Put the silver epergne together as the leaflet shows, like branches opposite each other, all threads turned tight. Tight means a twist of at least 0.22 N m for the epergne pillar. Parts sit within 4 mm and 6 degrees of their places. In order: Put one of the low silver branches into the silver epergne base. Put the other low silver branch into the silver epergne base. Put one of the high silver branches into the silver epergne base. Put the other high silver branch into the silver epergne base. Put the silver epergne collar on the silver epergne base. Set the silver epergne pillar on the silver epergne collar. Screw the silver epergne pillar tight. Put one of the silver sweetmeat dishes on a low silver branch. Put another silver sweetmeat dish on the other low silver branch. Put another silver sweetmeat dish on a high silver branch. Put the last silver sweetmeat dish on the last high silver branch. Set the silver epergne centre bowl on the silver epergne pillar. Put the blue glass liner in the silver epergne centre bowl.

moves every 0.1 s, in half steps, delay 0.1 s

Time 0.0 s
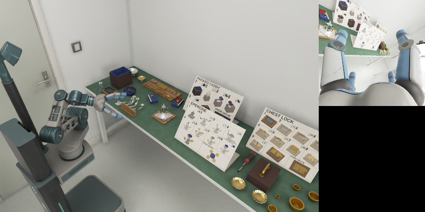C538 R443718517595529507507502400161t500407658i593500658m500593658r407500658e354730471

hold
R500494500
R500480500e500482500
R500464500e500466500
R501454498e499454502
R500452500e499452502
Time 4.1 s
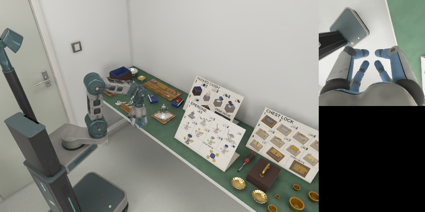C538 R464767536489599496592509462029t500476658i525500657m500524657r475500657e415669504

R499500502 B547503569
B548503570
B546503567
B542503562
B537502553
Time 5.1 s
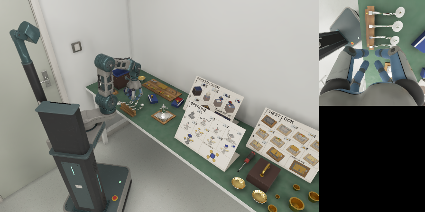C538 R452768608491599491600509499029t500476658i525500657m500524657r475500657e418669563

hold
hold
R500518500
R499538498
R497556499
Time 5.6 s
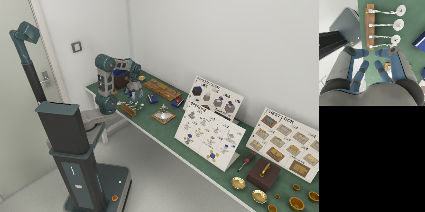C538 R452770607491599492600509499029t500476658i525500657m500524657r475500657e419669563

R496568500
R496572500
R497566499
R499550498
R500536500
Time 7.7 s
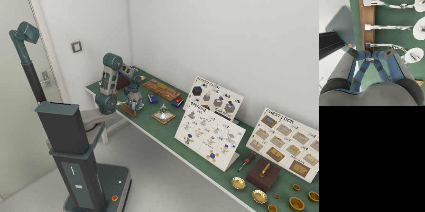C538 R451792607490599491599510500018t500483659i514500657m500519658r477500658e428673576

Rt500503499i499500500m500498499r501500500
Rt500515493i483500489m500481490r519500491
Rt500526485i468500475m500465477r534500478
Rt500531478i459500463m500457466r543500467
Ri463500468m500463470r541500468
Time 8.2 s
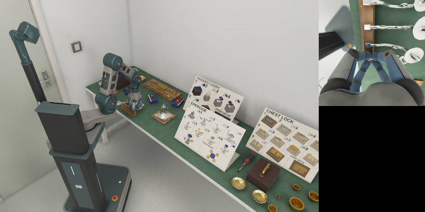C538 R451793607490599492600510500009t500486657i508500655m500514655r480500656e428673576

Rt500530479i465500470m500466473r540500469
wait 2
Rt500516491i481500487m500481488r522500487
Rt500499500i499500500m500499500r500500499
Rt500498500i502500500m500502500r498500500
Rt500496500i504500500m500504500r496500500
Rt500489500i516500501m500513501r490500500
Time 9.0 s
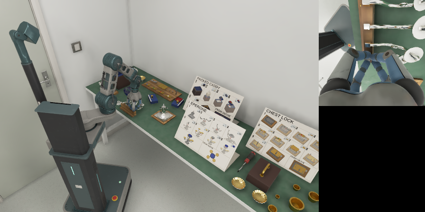C538 R451793607491599492600509500010t500484657i508500654m500513654r479500656e428673576

Rt500479500i529500503m500524503r480500501
Rt500478500i532500503m500527503r484500501
Rt500480501i518500502m500513502r493500501
Rt500487501i510500501m500502501r502500500
Rt500500501i505500501
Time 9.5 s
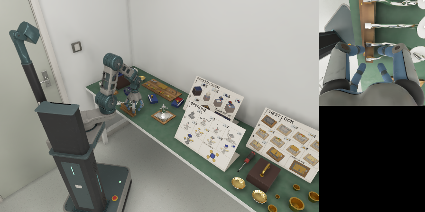C538 R451794606491599491600509500060t500459657i535500657m500538657r462500657e428674576

Rt500507501
Ri504500501
Rt500505500
Ri503500501
R503492505i502500501
R503480505
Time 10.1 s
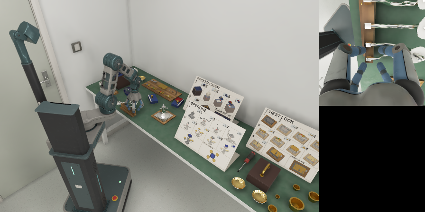C538 R451794606491599491600509501051t500465657i537500658m500535657r465500657e428673576

R505470504i501500500
R503468501i499500500
R500476500500502500500i497500499
hold
hold
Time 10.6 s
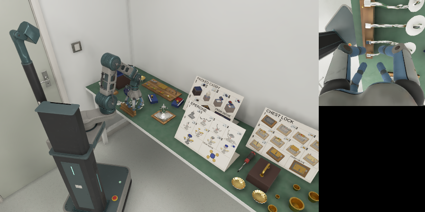C538 R451787607492599492600508500051t500465657i537500658m500535657r465500657e425672572

hold
Ri499500500
Rt500510500i489500500m500490500r510500500
Rt500507497i489500496m500488496r511500496
Rt500503500i496500500m500496500r503500500
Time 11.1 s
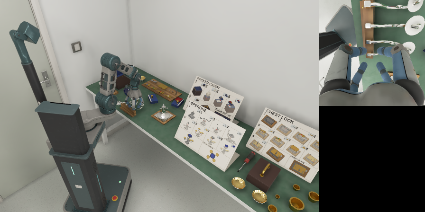C538 R451787607491599492600509499042t500470657i531500657m500531658r469500657e425672572

Rt500504501i496500501m500497501r503500501
Rt500501502i499500502m500499502r500500502
Rt500504501i497500501r503500501
Rt500510496i486500494m500486494r514500494
Rt500519491i473500486m500473486r527500486
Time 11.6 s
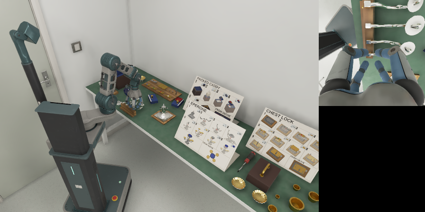C538 R451787607491599492600509499031t500475658i525500658m500525658r475500657e425672572

R500504500t500499500i502500501m500502501r499500501
R500512500
R500518500
R500520500
R500520500
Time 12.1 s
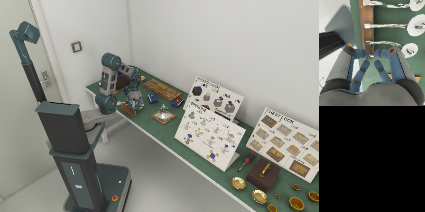C538 R451790607491599491600509499028t500476657i523500657m500523657r477500657e426672574

R500520500i501500500
R500516500
hold
hold
Rt500504501i495500500m500495500r504500501
hold
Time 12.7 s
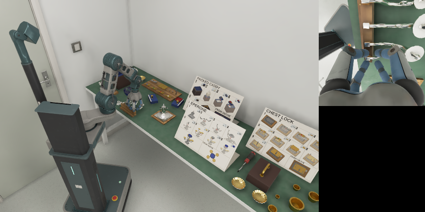C538 R451793607491599491600509499029t500476657i525500657m500524658r476500657e428673576

Rt500505500i495500500m500494500r505500500
Rt500506500i495500500m500494500r506500500
Rt500507499i495500500m500494500r506500499
Rt500501500i495500500m500494500r506500500
Ri495500500m500497500r502500499
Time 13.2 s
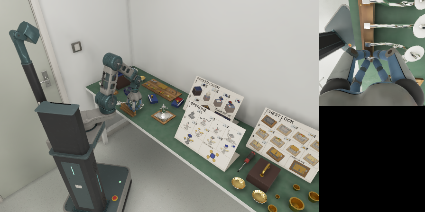C538 R451792607491599491600509499017t500481658i517500658m500517658r480500658e428673576

Rt500503499i499500500m500498499r503500499
Rt500514493i483500490m500481489r520500490
R501508502t500525485i467500476m500466475r535500476
Rt500532478i458500464m500457463r545500464
Ri463500469m500462468
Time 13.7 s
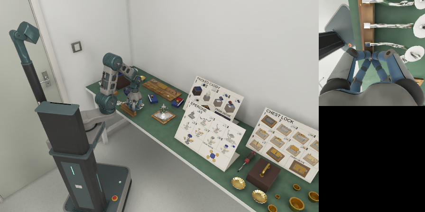C538 R451793607491599491600509499009t500483657i511500655m500511656r483500657e428673576

Ri465500471m500465471
Rt500529480
hold
R501504502
R501492502
R502476503
R500460504i465499472m499465472r543499465
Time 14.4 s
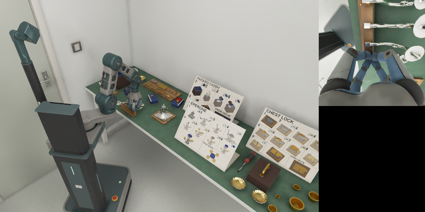C538 R451792607492599492600508499006t500484656i510500654m500509654r484500657e427673575

R499452503500498500500i465499471m499465471r543499464
R500444500i466499471m499465471r543499464
R504434500i466498471m499465471r543499464e481490460
R514434496500506500500i466498471m499465472r543498464
R531444493500512500500i466498471m499465472r543498464
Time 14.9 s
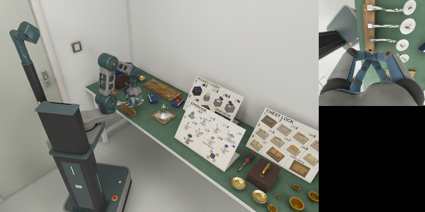C538 R451779607492599492600508500006t500484656i510500654m500509655r484500657e422670567

R554456489501520497500i466498472m498466472r543498464
R575460485500528496500i466498472m498466472r543498464
R594460478500536493500i466498472m498466472r543498464
R605456477502540492500i466498472m498466473r543498464
R609456476502542492500i466498472m498466473r543498464
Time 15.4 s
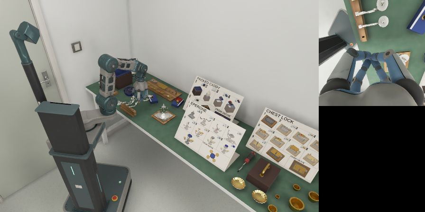C538 R468766604493600494598505479006t500484656i510500655m500509655r484500657e424670563

R611456475503542493500t499530480i466498472m498466473r543498463
R611462480503542493500i466497472m498466473r543498463
R613470481503540493500t499530480i466497472m498466473r543498463
R610486485503536493500t499530480i466497472m498466473r543498463
R603502489501530495500i466497472m498466473r543497462
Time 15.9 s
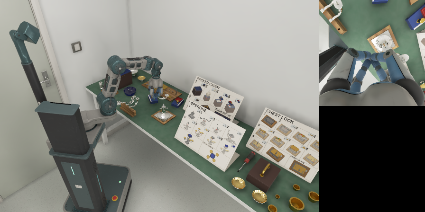C538 R497755598497600498583502444006t500484656i510500655m500509655r484500657e437674565

R587522497501522495500t499530480i466497473m498467474r543497463
R569538505501514495500i466497473m498467474r543497463
R547542512501508497500i466497473m498467474r543497463
R531536512t499530479i466497472m498467474r543497462
R514522508501500497500t499530479i467497472m497467474r544497462
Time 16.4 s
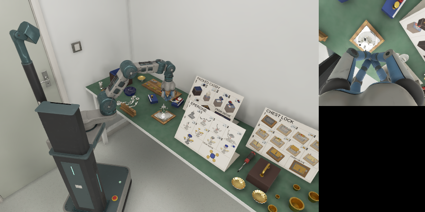C538 R519761597499600500571501429006t500484656i509500655m500509655r484500657e454685569

Rt499530479i467497473m497467474r544497462
Ri467497473m497467475r544497462
Rt499530479i467497473m497468475r544497462
Rt499530479i467497473m497468475r544497462
Rt499530479i467496473m497468475r544497461
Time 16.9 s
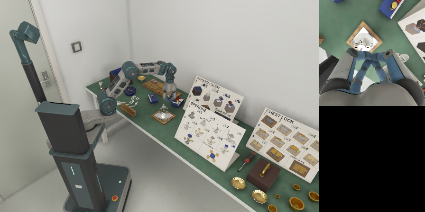C538 R521764598500600500571500429006t500484656i510500655m500509655r484500657e455686570

R498508501501500502500t499530479i467496473m497468475r544497461
R494524501500500504500t499530479i467496473m497468475r544497461
R494538501500502507500t499530479i467496473m497468475r544497461e517516497
R496542500499502505500t499530479i467496474m497468476r544497461
R497538499500500504500t499530479i467496474m497469476r544497461
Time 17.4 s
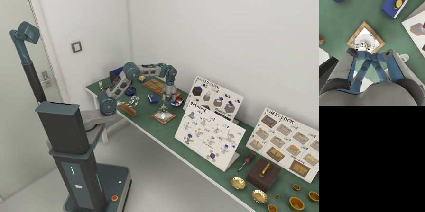C538 R520770598496600500570502429006t500484656i510500655m500509655r484500657e457688570

R497530499t499530479i467496474m497469476r544497461
R498522501500500500500t499530479i468496474m497469476r544496461
R500516500t499530479i468496474m497469477r544496461
R500510500t499530479i468496474m497469477r544496461
R500506500t499530479i468496474m496469477r544496460
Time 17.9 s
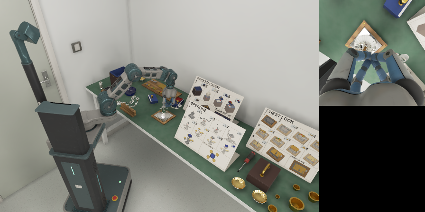C538 R519777598495600500570503429006t500484656i510500655m500509655r484500657e459690571

Rt499530479i468496474m496469477r544496460
Rt499530479i468496474m496470477r544496460
Rt499530479i468495475m496470478r544496461
R500504500t499530479i468495475m496470478r544496460
R500514500t499530479i468495475m496470478r544496460
R500520500t499530479i468495475m496470478r544496460
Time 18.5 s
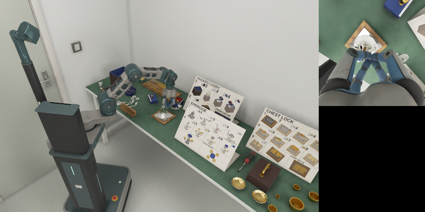C538 R519778598495600500570504429006t500484656i510500655m500509655r484500657e459691571

R502522499t499530479i468495475m496470478r544496460
R502516499t499530479i469495475m496470478r544496460
R502508499t499530479i469495476m496471479r544496460
Rt499530479i469495476m496471479r544496460
Rt499530479i469495476m496471479r545496460
Rt499530478i469495475m496471479r545496459
Rt499516491i483497489m498485491r526497483
Rt500500501i500500501m500500501r499500500
Rt500498500i502500500m500502500r498500500
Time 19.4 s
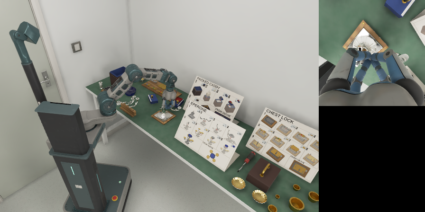C538 R519782598495600500570503429006t500484656i510500655m500509655r484500657e460692571

Rt500496500i504500500m500504500r496500500
Rt500490499i514500500m500515500r491500499
Rt500482499i525500501m500526501r483500499
Rt500484500i527500502m500526502r486500500
Ri514500502m500513502r492500501
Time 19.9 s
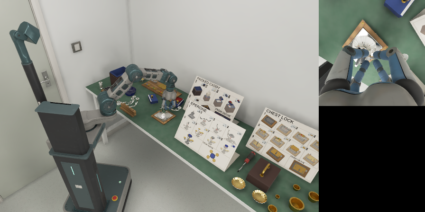C538 R519782598495600500570503429031t500472656i522500655m500522656r474500657e460692571

R498500501t500500501i503500501m500503501r498500501
Rt500503501i497500501m500498501
Rt500509497i486500495m500485495r515500494
Rt500521491i469500485m500468485r532500484
R500492500t500523490i466500482m500465482r534500482
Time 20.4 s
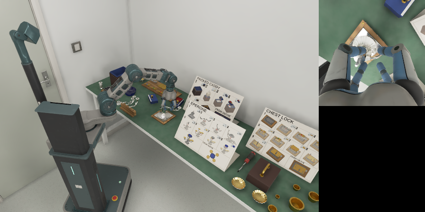C538 R519782598495600500570503429046t500467657i532500657m500532657r469500657e460692571

R498476501t500493504i511500505m500512505r487500505
R499460503t500482508r474500510
R498446504t500482507m500522509
R498446501t500494502i510500503r489500503
R499456498t500501500r499500501
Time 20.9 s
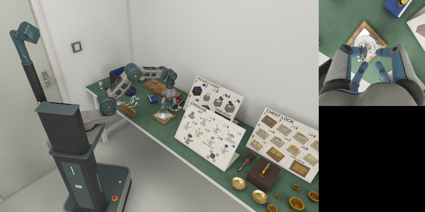C538 R519774598495600500570503429045t500466658i530500657m500530657r467500657e458690571

R502472499r502500500
R500488500
hold
R500500500
hold
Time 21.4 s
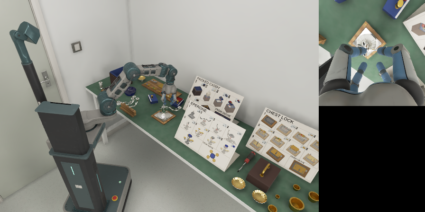C538 R519768598495600500570503429048t500467658i533500657m500533657r466500658e457688570

R491494505502498496500t500506500i495500500m500495500r506500500
R474484515507494489500
R450470530512490477500t500506500r506500500
R428458543516486465500t500504500i495500500m500495500r505500500e390424468
R410454552519482461500t500503500i495500500m500496500r504500500
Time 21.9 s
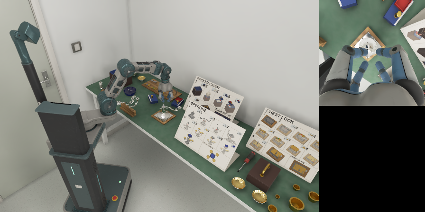C538 R512764603507600506574499432037t500473658i529500657m500528657r472500658e449681569

R398456552517480462500t500506497i492500497m500492497r509500496
R390468554511478468500t500501500i498500500m500498500r501500500
R384482551502476476500
R382498545493474485500t500498501
R384514539486472497500
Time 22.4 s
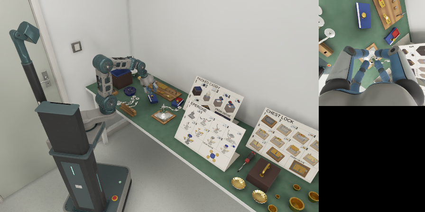C538 R485755617534592520583481448029t500476658i524500657m500524657r476500657e416669559

R384530532480472510500
R385542527475472520500
R389550525473470525500
R391554521474470530500
R395554519475472532500
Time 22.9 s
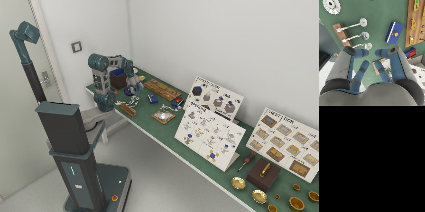C538 R454765625518598509596485476030t500476657i525500657m500524657r475500658e409668563

R398552517476472533500e520506565
R412552516480476528500e522510564
R434554511486482523500
R457556507493488516500
R479558503496494509500
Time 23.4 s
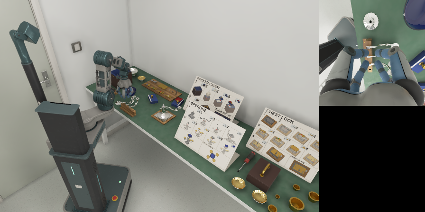C538 R431779629494600492600506498030t500476657i525500657m500524657r475500658e413670580

R491554501
R498546501501500502500
R500536500
R502530499
R500522500
